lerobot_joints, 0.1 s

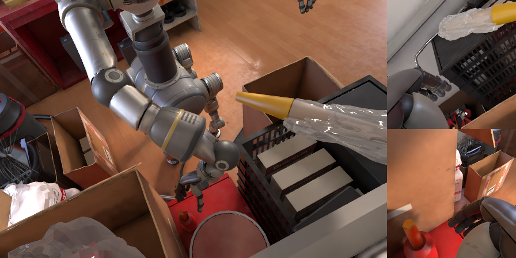R joints 108 12 -114 49 -103 97 28, 746 -223 761, 42 -42 -80, -87 -46 -21, 58, tips 13 4 105, 18 75 106, 3 75 105, -10 75 102, -23 77 91. L joints 39 49 27 142 62 -115 27, 494 336 997, 0 0 -100, -100 0 0, 81, tips 13 10 103, 18 -89 104, 3 -90 105, -11 -90 102, -24 -88 86. Torso joints 148. Camera 998 -222 1446, -55 16 -82, 51 84 -17
{"right_j1.pos": 107.5, "right_j2.pos": 11.9, "right_j3.pos": -114.1, "right_j4.pos": 48.6, "right_j5.pos": -102.5, "right_j6.pos": 96.9, "right_j7.pos": 28.0, "right_grip.pos": 72, "right_thumb_x.pos": 12.6, "right_thumb_y.pos": 4.1, "right_thumb_z.pos": 104.9, "right_index_x.pos": 17.6, "right_index_y.pos": 74.7, "right_index_z.pos": 105.5, "right_middle_x.pos": 3.5, "right_middle_y.pos": 74.6, "right_middle_z.pos": 105.3, "right_ring_x.pos": -10.4, "right_ring_y.pos": 75.4, "right_ring_z.pos": 102.2, "right_little_x.pos": -23.4, "right_little_y.pos": 76.8, "right_little_z.pos": 91.1, "left_j1.pos": 39.0, "left_j2.pos": 49.2, "left_j3.pos": 27.1, "left_j4.pos": 142.2, "left_j5.pos": 62.3, "left_j6.pos": -114.6, "left_j7.pos": 27.2, "left_grip.pos": 100, "left_thumb_x.pos": 12.6, "left_thumb_y.pos": 10.3, "left_thumb_z.pos": 103.3, "left_index_x.pos": 17.7, "left_index_y.pos": -89.0, "left_index_z.pos": 104.3, "left_middle_x.pos": 3.4, "left_middle_y.pos": -89.5, "left_middle_z.pos": 105.3, "left_ring_x.pos": -10.6, "left_ring_y.pos": -90.1, "left_ring_z.pos": 102.1, "left_little_x.pos": -23.6, "left_little_y.pos": -87.9, "left_little_z.pos": 85.7, "t1.pos": 148.5}

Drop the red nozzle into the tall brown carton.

{"right_j1.pos": 105.0, "right_j2.pos": 9.7, "right_j3.pos": -114.7, "right_j4.pos": 39.3, "right_j5.pos": -103.4, "right_j6.pos": 93.7, "right_j7.pos": 22.2, "right_grip.pos": 69, "right_thumb_x.pos": 12.6, "right_thumb_y.pos": 5.4, "right_thumb_z.pos": 104.9, "right_index_x.pos": 17.6, "right_index_y.pos": 72.7, "right_index_z.pos": 105.5, "right_middle_x.pos": 3.5, "right_middle_y.pos": 72.1, "right_middle_z.pos": 105.3, "right_ring_x.pos": -10.4, "right_ring_y.pos": 72.9, "right_ring_z.pos": 102.2, "right_little_x.pos": -23.4, "right_little_y.pos": 74.3, "right_little_z.pos": 91.6, "left_j1.pos": 39.1, "left_j2.pos": 49.2, "left_j3.pos": 27.0, "left_j4.pos": 142.3, "left_j5.pos": 62.3, "left_j6.pos": -114.6, "left_j7.pos": 27.3, "left_grip.pos": 100, "left_thumb_x.pos": 12.6, "left_thumb_y.pos": 10.3, "left_thumb_z.pos": 103.3, "left_index_x.pos": 17.7, "left_index_y.pos": -89.0, "left_index_z.pos": 104.3, "left_middle_x.pos": 3.4, "left_middle_y.pos": -89.5, "left_middle_z.pos": 105.3, "left_ring_x.pos": -10.6, "left_ring_y.pos": -90.1, "left_ring_z.pos": 102.1, "left_little_x.pos": -23.6, "left_little_y.pos": -87.9, "left_little_z.pos": 85.7, "t1.pos": 148.5}
